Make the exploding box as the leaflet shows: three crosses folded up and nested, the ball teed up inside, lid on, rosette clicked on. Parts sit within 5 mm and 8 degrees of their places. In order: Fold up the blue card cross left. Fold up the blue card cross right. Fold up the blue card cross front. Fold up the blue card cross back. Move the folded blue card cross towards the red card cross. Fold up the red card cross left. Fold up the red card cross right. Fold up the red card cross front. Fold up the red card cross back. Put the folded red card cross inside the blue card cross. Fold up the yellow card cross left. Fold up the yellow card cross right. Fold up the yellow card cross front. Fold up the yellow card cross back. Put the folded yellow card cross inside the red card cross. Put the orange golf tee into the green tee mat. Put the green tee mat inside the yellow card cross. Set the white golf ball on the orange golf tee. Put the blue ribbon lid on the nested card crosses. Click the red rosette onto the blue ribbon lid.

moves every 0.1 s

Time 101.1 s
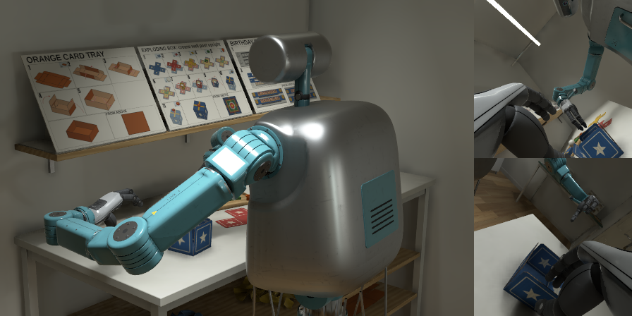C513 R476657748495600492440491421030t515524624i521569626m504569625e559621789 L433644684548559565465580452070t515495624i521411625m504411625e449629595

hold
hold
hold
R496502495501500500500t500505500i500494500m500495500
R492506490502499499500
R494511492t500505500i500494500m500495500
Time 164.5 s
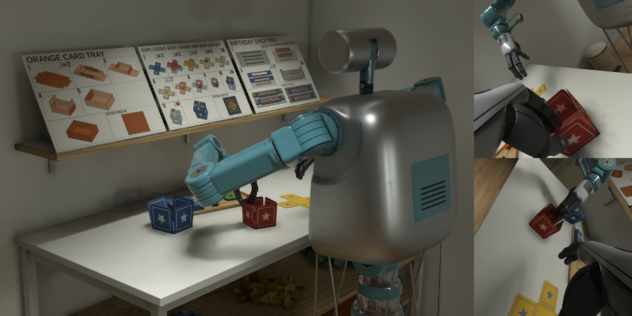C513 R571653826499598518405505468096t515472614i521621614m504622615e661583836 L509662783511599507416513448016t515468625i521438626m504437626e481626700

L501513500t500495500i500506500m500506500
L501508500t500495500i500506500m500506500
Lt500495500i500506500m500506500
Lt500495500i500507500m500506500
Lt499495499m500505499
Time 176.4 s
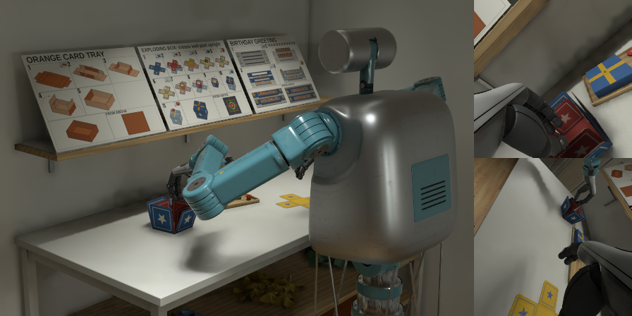C513 R571653826499598518405505468096t515472614i521621614m504622615e661583836 L458657774487599511580517442014t515467624i521439626m504439625e481629682

L500500500e519526507
Le521526508
Le522526510
Le523525512
L500500500500501500500t500502500i500499500m500498500e524523513
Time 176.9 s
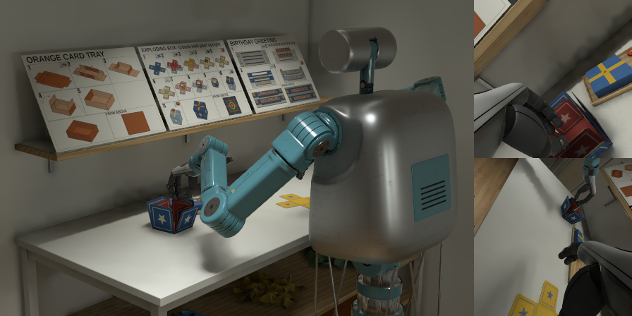C513 R571653826499598518405505468096t515472614i521621614m504622615e661583836 L459657774487599511580517442014t515467624i521439626m504439625e492642687

R499500499 L503496499503506501500t500507500i500493500m500493500e516515501
R498500498 L506492497506512501500t500513500i500487500m500487500e506506485
R498500497 L509491496508515501500t500516500i500484500m500484500e501501475
R497500497 L512493497509516501500t500518500i500483500m500482500
R497500497 L514494498509517501500t500517500i500484500m500484500
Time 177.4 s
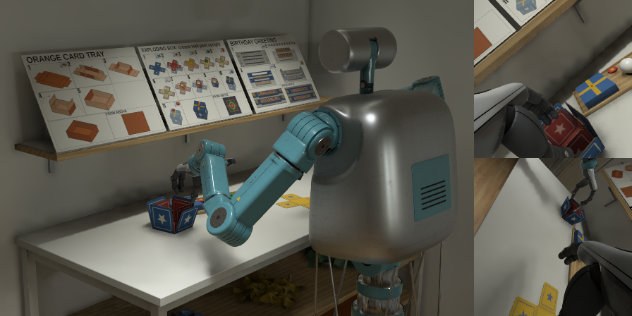C513 R570653825499598518405505468096t515472614i521621614m504622615e660582836 L463653773490596526563527427054t515487624i521419626m504418626e496646680

R496500497 L515495497509517501500
R496500496 L514496497509517500500
R496500496 L514496497509517500500
R495500496 L514496497510517500500
R495500495 L515497498509517500500
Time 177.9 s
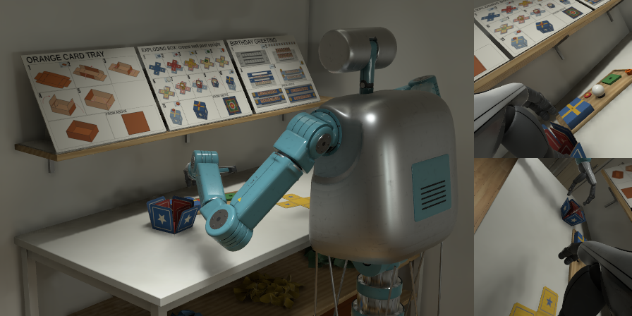C513 R567653822499598518405505468096t515472614i521621614m504622615e657582837 L472651772500590544538540417070t515496624i521411626m504411625e496644666

R495500494 L514497498509517501500
R495500495 L514498498509517501500
R495500495 L514498497509517500500
R495500494 L513497497509517500500
R495500495 L513497498509517500500e499497497
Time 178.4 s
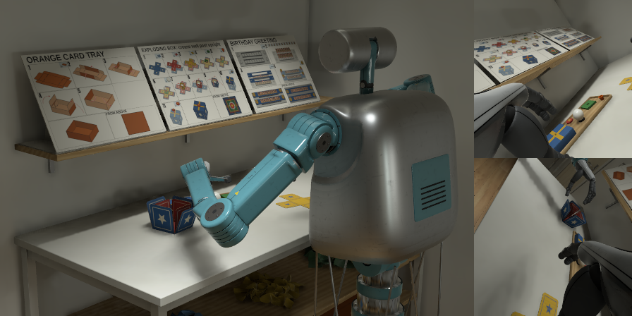C513 R565653820499598518405505469096t515472614i521621614m504622615e654582838 L479649771513583555513553416070t515496624i521411626m504411625e493637657

R495500495 L513497499509517500500e503505503
R495500496 L514497499509517500500e505510508
R496500496 L514497498509517501500
R496500496500501500500 L514496498509518501500
R496500496 L514496499509518501500
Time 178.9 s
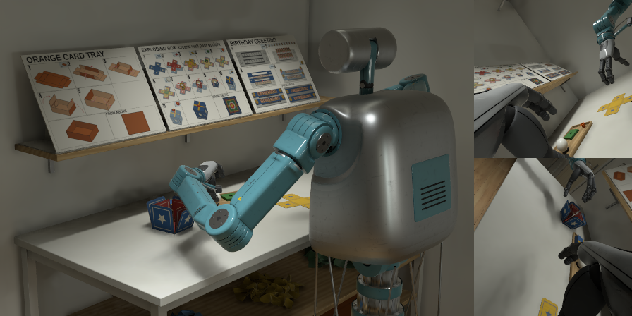C513 R562653817499598518405505469096t515472614i521621614m504622615e650581839 L487647770531573561487567427070t515496624i521411626m504411625e496642661

R497500496 L514497499509517501500
R497500496 L514497499509517501500
R497500497 L515496499508517501500
R497500498 L515497499508517501500
R497500498 L515497499508517500500
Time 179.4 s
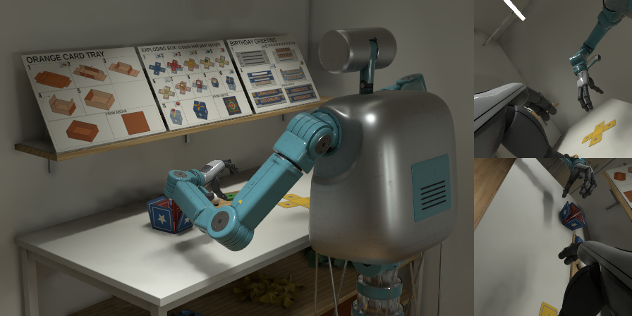C513 R560653816500598518405505469096t515472614i521621614m504622615e647581840 L496645769551562559464578449070t515496624i521411626m504411625e497646671

R497500498 L515496499508516500500
L510497500506511501500
R500500499 L504499500
L501500500500501500500
hold
hold
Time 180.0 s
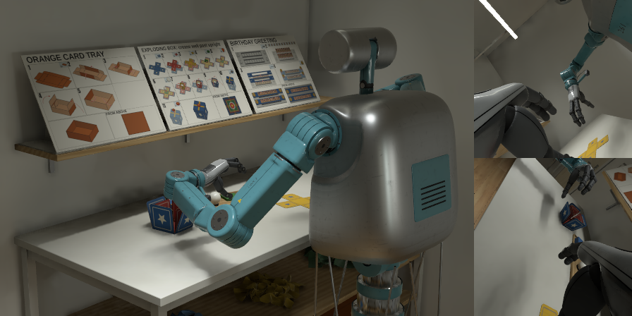C513 R560653815500598518405505469096t515472614i521621614m504622615e646581840 L500644769558559556457581460070t515496624i521411626m504411625e497647677

B503495497
B508484490
B514471483
B520460477
B524453472
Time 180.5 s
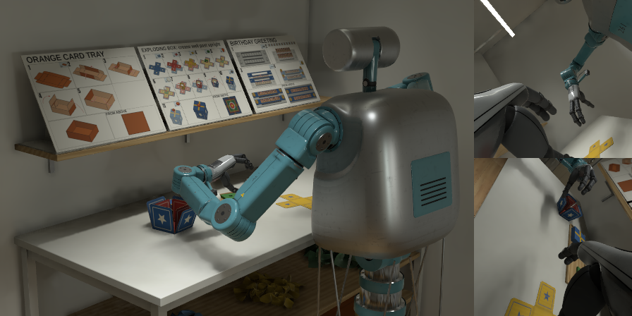C513 R569653829500598518404505474096t515472614i521621614m504622615e657581850 L507644786561559553455581462070t515496624i521411626m504411625e500647694

B525449469
B525448469
B524452472
B521459476
B516468481
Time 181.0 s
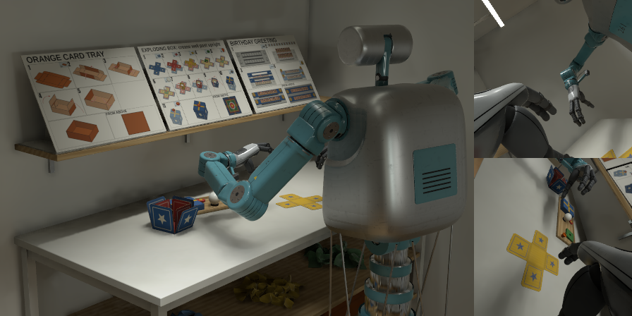C513 R594653861502598518401505485096t515472614i521621614m504622615e683581871 L527644825567559546451581467070t515496624i521411626m504411625e509647734

B510480487
B504492495
hold
hold
hold
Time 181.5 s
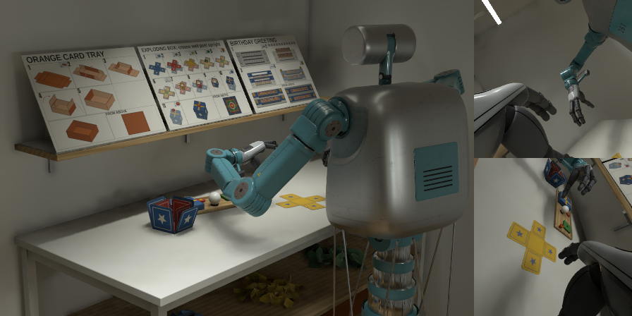C513 R599653866503598518401505487096t515472614i521621614m504622615e689581875 L531644831568559544451581468070t515496624i521411626m504411625e512647741

hold
hold
hold
R496511499 L504510504
R493523499 L508521508
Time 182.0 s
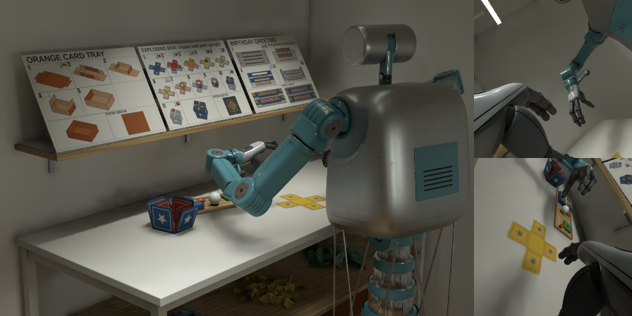C513 R599654866503598518401505487096t515472614i521621614m504622615e688582875 L532645832568559544451581468070t515496624i521411626m504411625e512647742

R491534499500499500500 L510533509
R490539497 L510539509500499500500
R491539496 L509539507
R493533496 L507534505
R496525497 L505526503
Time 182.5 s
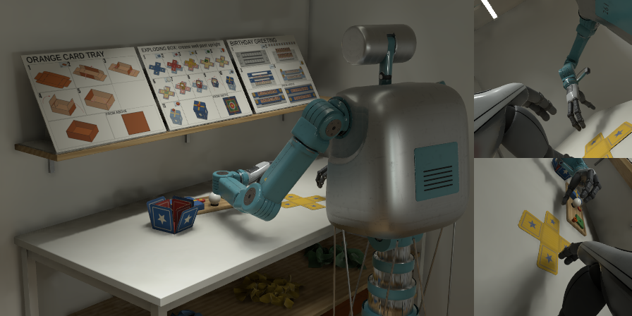C513 R594674864503598518401505486096t515472614i521621614m504622615e679594878 L537664836568558545451581468070t515496624i521411626m504411625e519652746

R497518498500499500500 L503518502
R498509499 L501509501
hold
R500500500
hold
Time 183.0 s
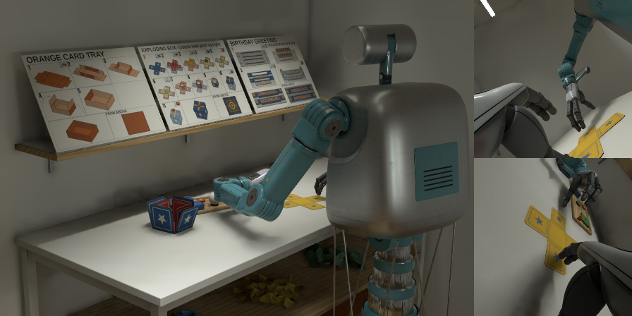C513 R593678864503598518401506485096t515472614i521621614m504622615e677597878 L538669837567559545451581468070t515496624i521411626m504411625e521653747

R501501500 L501501500
R501507500 L504506502
R501512500500500501500e498507499 L507511504500499500500
R500513500e498506500 L507510505
R500510500 L506507504
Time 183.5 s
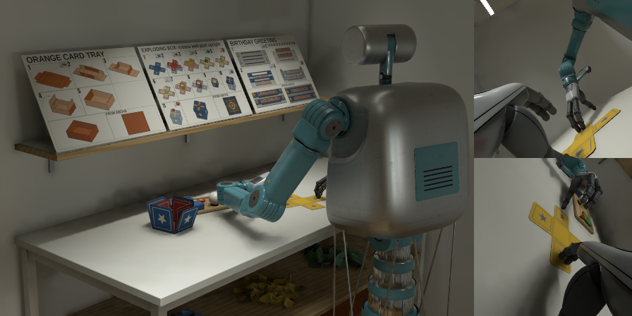C513 R593682864501598518401504485096t515472614i521621614m503622615e677599878 L541672838567559545451581467069t515495624i521411626m504411625e523654748

R501507500 L505504504
Rm501500501 L505503504
L506502504t500504500
Ri501499501 L506501504
L506498504500500499500t500504500
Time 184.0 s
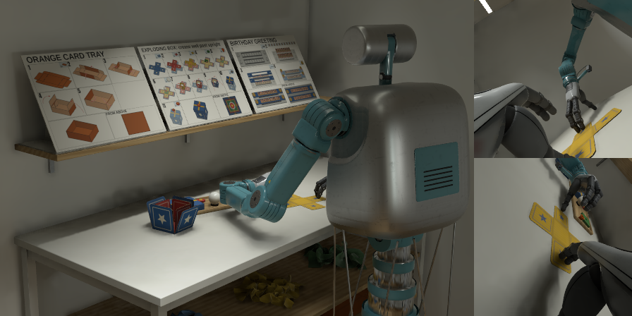C513 R593683864499598518401502485096t515472614i521621614m503622615e678600878 L543672840566559545451580467070t515496624i521411626m504411625e523654749

Rm502500502 L505495504501500497500
Ri501499501 L503492502503501494500
L501489501505501493500t501497501
L501488501505500494500t501494501e501500501
R501506500 L503489502503500496500t501492501
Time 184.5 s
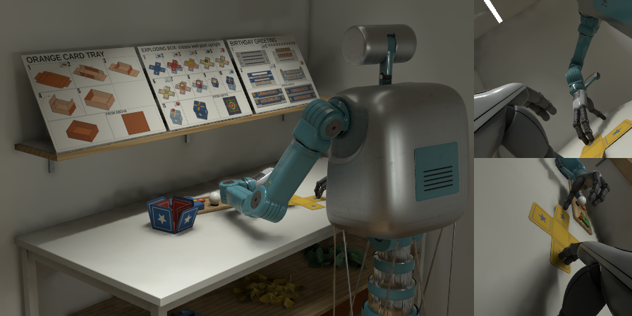C513 R593682864499598518401502485096t515472614i521621614m504622615e678600878 L543667840571552548457585471077t515503624i521411626m504411625e524654749

L506489504500500500500t501490501
L509489507498500503500t502489501
L512490509495500506500t501488501
L515491511493500509500t501488501
Rm502501501 L518493513491501509500t501488501
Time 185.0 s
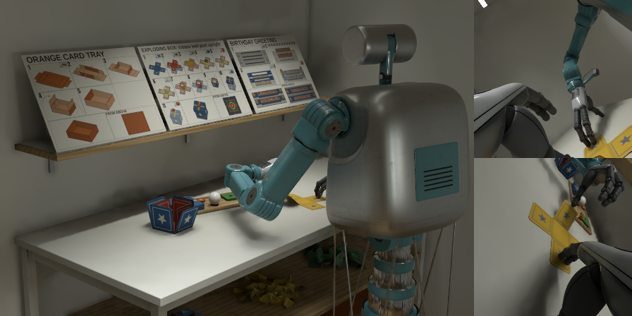C513 R593682864499598518401501485096t515472614i521621615m504621616e678600878 L547661843563565542447576463069t516495624i521411626m504411625e521652749

L519495515488501509500t500491500
L519499515487501508500
Ri500501500 L518500514488501507500t500502500
Rm502501500 L517501513489501506500t500506501
L516502513489501505500t500509501
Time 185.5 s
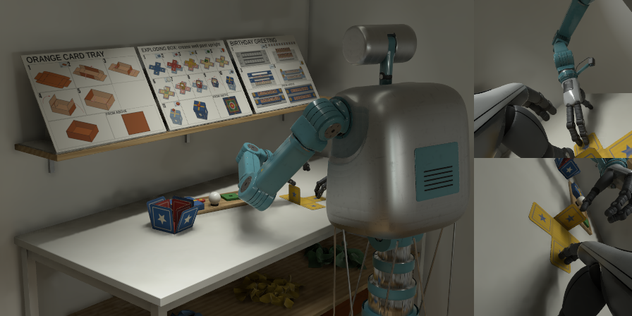C513 R593683864499598518401501485096t515472614i521622614m504622615e679600878 L556660850553581525436557449059t515485625i521411626m504411625e516647758

L514503512491500503500t500511500
Ri500499500m502500501 L511504510493500500500t501512500
L507505507497500495500t501513499
L505506506500499491500t501513499
L504507505504497488500t501513499
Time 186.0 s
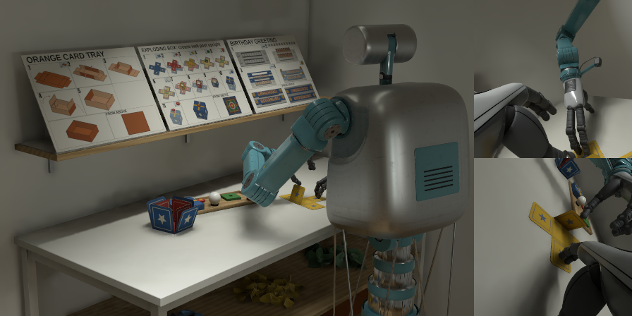C513 R593683864499598518401501485096t515472614i521622614m504622615e678600878 L561660854558579520440558445064t515490624i521411626m504411625e519646764

L504507504507496487500t501514499
L503510502508496487500t501515499
L502514501508497487500t501515499
Ri500498501m502499502 L502517501507498489500t501516499
Rm502498502 L502515503506498491500t499500500
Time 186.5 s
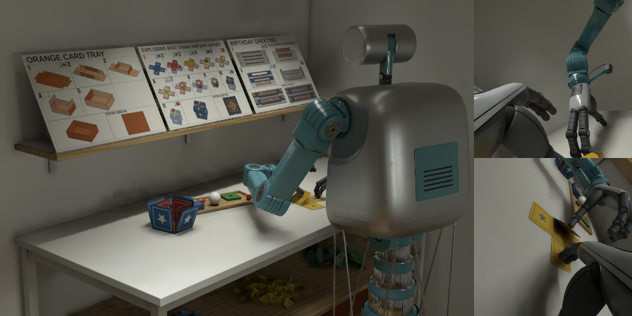C513 R593683864499598518401501485096t515472614i521622614m504623615e678600878 L564665856573560533458577452079t516505624i521411626m504411625e528653762

L503515503503498495500t499494501
R501504500 L503514502t499491501
R501498500i500498501m502497502 L501509502t500494500
R501492500 Lt499497500
R500492500m501498501
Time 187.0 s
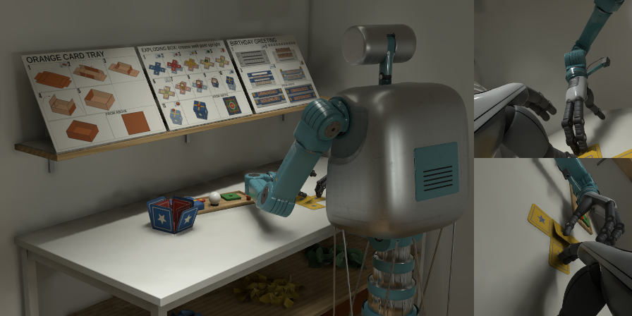C513 R593680864501598518401504485096t515472614i521620615m506621617e678599878 L564669857574558535461579453067t516493625i521411626m504411625e532655763

Ri500501500m498500499
Rm498501499 Lt498503500
R500500500 Lt498504499
hold
Lt498505499
hold
Lt498505500
Lt498506500
hold
R499501500
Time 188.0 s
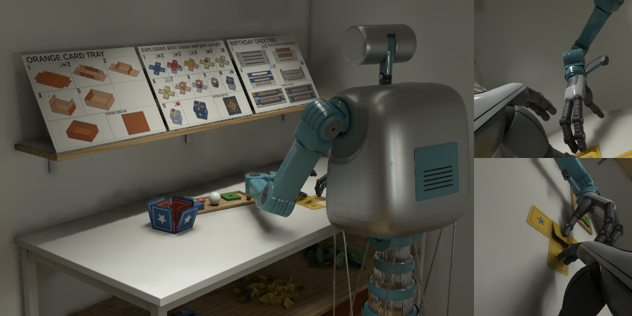C513 R593680864502598518401505485096t515472614i521621615m504621616e677598878 L565669857574558535461579453068t516494624i521411626m504411625e532655763

Lt498507499
hold
Lt497507499
R499498500498499502500t500505503i500493505m500494504 L497499498t497514499i500494500m500494500
R497495500496497506500t500511507i500487508m500488508 L492493495501500501500t497521498i500489500m500489500
R496493500494495509500t500511507i500486509m500487508 L489490492503500505500t499526494i500486499m500484500
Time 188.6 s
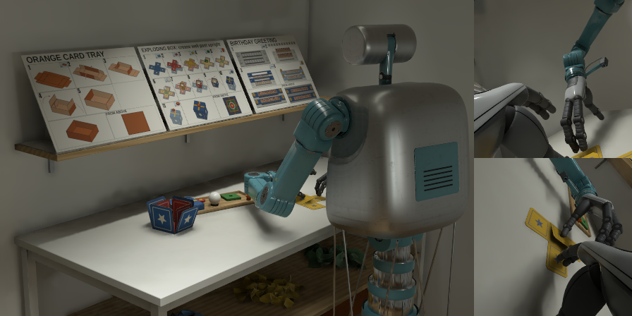C513 R592679864498599515401500483096t515477617i521615619m504616620e679597878 L563668856573558535460579453084t513504624i521404626m504405626e531655762

R496492501494494511500t500508505i500486507m500487506 L490490489503501511500t500525491i500484495m500483497e483496487
R495492501494494511500t500505502i500488503m500487502 L491493488502502515500t502513494i500484492m500483493e480494486
R496493500493494510500t500507503i500490502m500488501 L491496489502501517500t503508494i500484490m500484490e481493487
R495493500493494510500t500510503i500490500m500488500 L491498489501501517500t503502497
R495493502494494511500t500511502i500495500m500495500 L491498489500501518500t500500498
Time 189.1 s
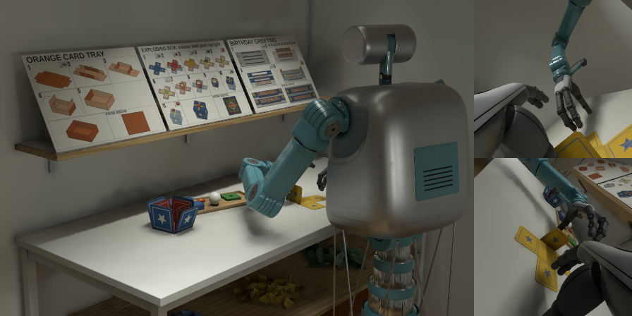C513 R589675863477597502406478473091t515489623i521596626m504596625e679591878 L557665850556574537440567457096t516529615i522381616m504380616e522652755

R496494502494495511500t500509501i500496500m500495500 L489498489498500516500t498500499
R496495502493495510500t500510500i500496500m500496500e487490502 L485497489497499511500t499500499
R496495501493494510500t500504501m500498500e489496502 L479496486497499509500
R496495501494494510500t500517501i500487500m500493499e494504501 L471493481496499510500
R496496501494494510500t500503500i500499500m500499500e497510501 L467492478494499512500
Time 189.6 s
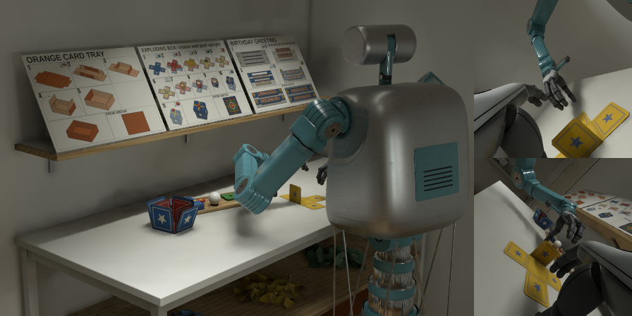C513 R586671864459590488416457468069t515504625i521587626m504589625e673586880 L546664842537587534426549453096t515528614i522379614m504378615e512646748

R497497502493494510500t500510500i500494500m500496500e500514500 L465493477493499513500
R497498502493494510500t500495499i500506500m500502501 L469500479493498514500
R496497502494494511500m500502500e500518499 L475508484493498515500
R496499502494494511500e499522499 L484519488492499515500
R497499503494494510500e497522499 L492527493492498515500
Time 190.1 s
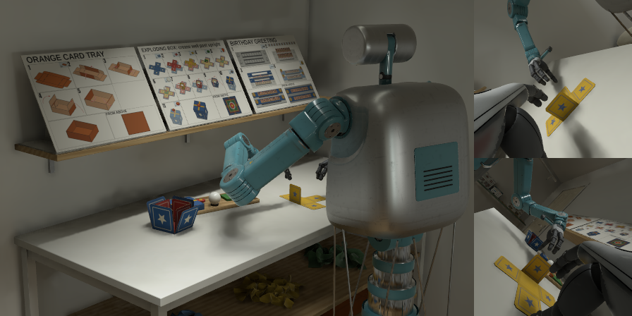C513 R584669864444578472430438465069t515505625i521589626m504589625e672595880 L531666832511597523418521447096t515527614i522379614m504378615e503638742

R496499503493494510500 L499530498493498515500
R496500503493495511500e494524497 L505528502494499514500
R496501503494495511500e494527495 L509521505495499511500
R497501503494494510500e492527494 L510514506496499508500
R497501502495495508500 L508508504498499505500
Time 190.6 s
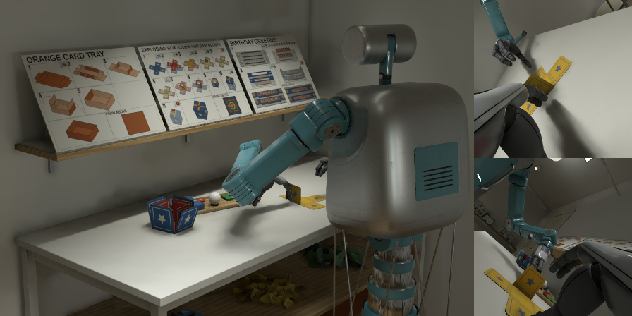C513 R581668865434562457448422466070t515505625i521589626m504590625e669608878 L532679833488599512418497443096t515527614i522379614m504378615e505640746

L504503502
hold
hold
L500500500
R498503499 L501503501
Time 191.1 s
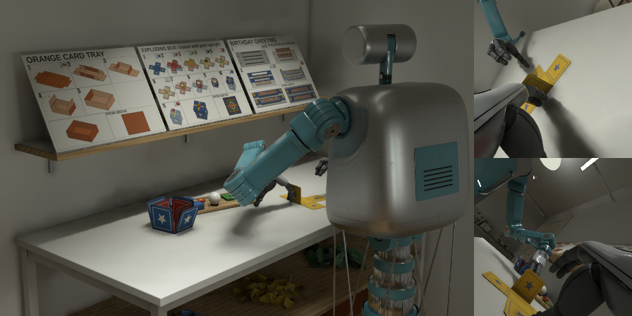C513 R581669865433559455451419467070t515505625i521589626m504590625e667610877 L533680833486598512418495443096t515527614i522379614m504378615e506640747

R493509497 L502506502500501500500
R491511496 L503508503
R493508497 L503508503
R495505497 L502506501
R495503496 L501505500499500501500
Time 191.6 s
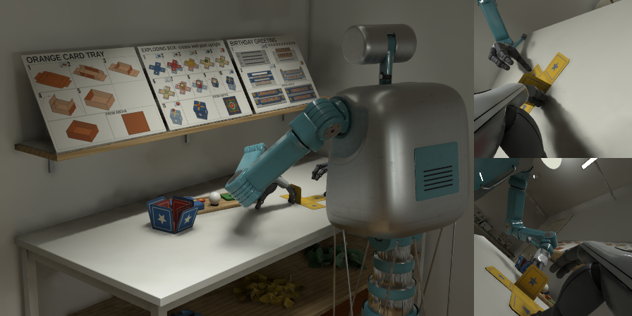C513 R578672864433559455451419467069t515506625i521589626m504590625e663614876 L534682835487598513418496443096t515527614i521379614m503379615e507641748

R494502496
R494502496t500497500 Lm501499501
R494501496
R495501497500500501500t500496499
R497499498t500495499
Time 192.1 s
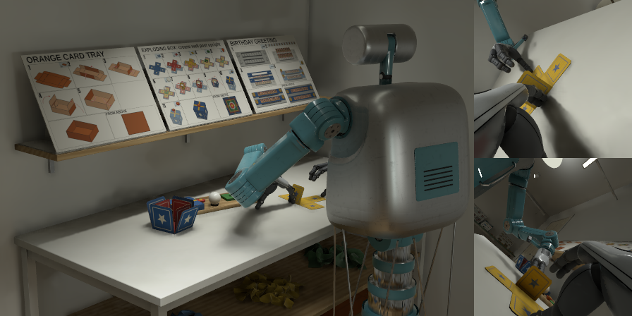C513 R575672862433559455451419467069t515506625i521589626m504590625e662614876 L534682835487598513418497443096t515528614i521379614m504378615e507641748

R498496499499500502500
R499492500497500503500
R501489501496500506500 Lm501499501
R501488501496500506500
R499488500497500504500t500501501
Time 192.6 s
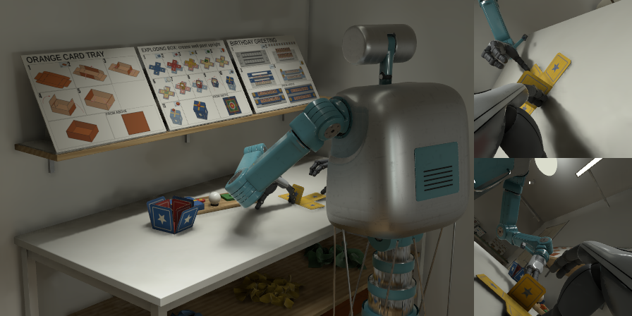C513 R575668862429552452457415471073t515501624i521589626m504590625e663615876 L534682835487598513418497443096t515528614i521379614m504378616e507641748

R495487497499500500500t500502501
R491486494503500496500
R488487492506500492500t501504501 Li500499500m501499500
R485489490507500489500t501504500
R484491489508500488500t501505500
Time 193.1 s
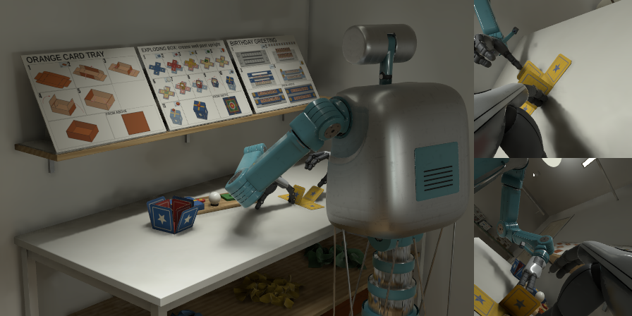C513 R570661859435562456448422465073t515502625i521589626m504590625e665606879 L534682835487598513418497443096t515528614i521379615m504378616e507641748

R483494488509500488500
R483496488508500488500
R483499488507500489500 L500505499i500499499m502499500
R490501493504500494500
R504503502499500501500t500498500
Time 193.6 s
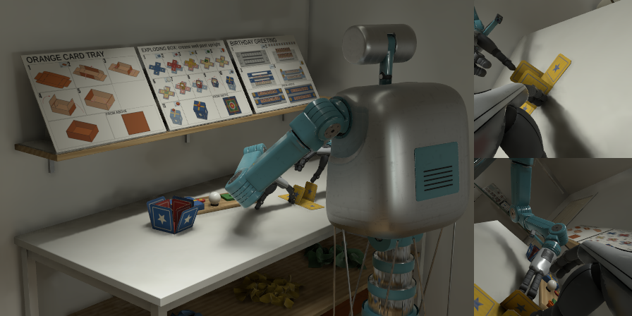C513 R563659854449579466434439456066t515508624i521589626m504590625e659595880 L534683835487598513418497443096t515528614i521378614m504377615e507641748

R513503509495500507500t500497500e510510500
R516502512494500509500t501496500e513514499 Lm502501501
R517504513492500511500 L501504500
R520506515490500513500t500498500
R522511516490500514500t500499500 L501504499i500500501m501501501
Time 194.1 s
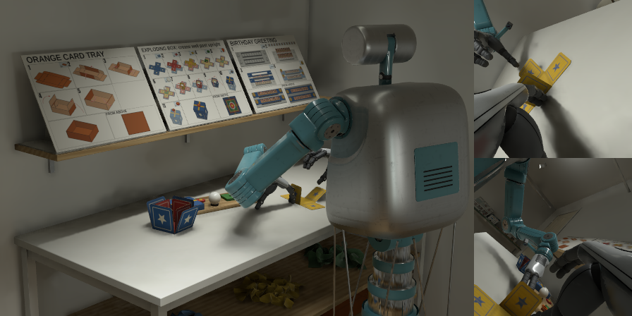C513 R571660859437565457446424464070t515504624i521589626m504590625e665603879 L534683835487598513418497443096t515528614i521378614m504378615e507642748

R520514516492500513500
R515513511494500509500
Li500501500m501501501
R501502501
Li500501500
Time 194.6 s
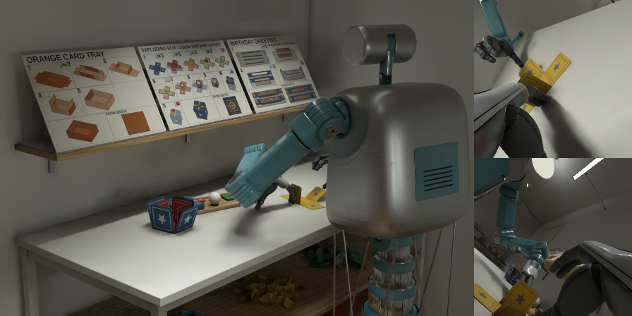C513 R577664863429552452457414471071t515504624i521589626m504590625e666612877 L534683835487598513418497443096t515528614i521378614m504378615e507642748

hold
R499500498500502499500 L499504500498502502500
R498499493501505498500 L497504503498505502500
R497499492501505499500 L497504503498506501500i500501501
R497501495500503499500
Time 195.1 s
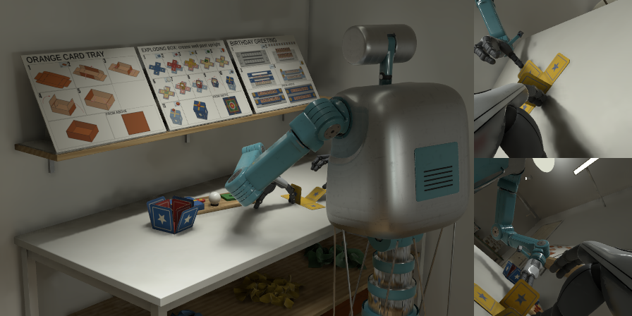C513 R576664861427553457454415473071t515504624i521589626m504590625e669612877 L534683836488598514415497448096t515527614i521378614m505378615e507641750

R496501497
R495498497
R491495495502500497500 Lm500501502
R485491492505500492500 Li501502501
R483490490506500488500 Li501502500
